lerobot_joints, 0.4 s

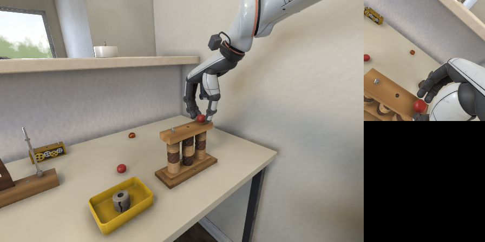R joints 20 -12 114 3 50 -41, 547 -111 181, 0 -1 -100, 100 -1 0, 33, tips 22 39 177, 33 94 178, 9 94 178, -14 58 94, -30 55 84. Torso joints 347. Base. Camera 186 276 360, 72 -60 -36, -65 -76 -1
{"j1.pos": 19.9, "j2.pos": -11.7, "j3.pos": 114.0, "j4.pos": 2.8, "j5.pos": 50.4, "j6.pos": -40.8, "grip.pos": 25, "thumb_x.pos": 21.7, "thumb_y.pos": 39.1, "thumb_z.pos": 176.5, "index_x.pos": 33.3, "index_y.pos": 93.9, "index_z.pos": 178.1, "middle_x.pos": 8.6, "middle_y.pos": 93.8, "middle_z.pos": 178.2, "ring_x.pos": -14.2, "ring_y.pos": 57.5, "ring_z.pos": 93.7, "little_x.pos": -30.1, "little_y.pos": 55.3, "little_z.pos": 84.5, "t1.pos": 347.4, "forward.pos": 0.0, "left.pos": 0.0, "turn_left.pos": 0.0}

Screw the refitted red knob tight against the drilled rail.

{"j1.pos": 26.6, "j2.pos": -4.9, "j3.pos": 107.5, "j4.pos": 16.2, "j5.pos": 66.6, "j6.pos": -83.4, "grip.pos": 24, "thumb_x.pos": 21.7, "thumb_y.pos": 39.8, "thumb_z.pos": 176.5, "index_x.pos": 33.2, "index_y.pos": 93.8, "index_z.pos": 178.1, "middle_x.pos": 8.4, "middle_y.pos": 94.0, "middle_z.pos": 178.1, "ring_x.pos": -14.3, "ring_y.pos": 57.7, "ring_z.pos": 93.0, "little_x.pos": -30.1, "little_y.pos": 55.6, "little_z.pos": 83.8, "t1.pos": 347.4, "forward.pos": 0.0, "left.pos": 0.0, "turn_left.pos": 0.0}
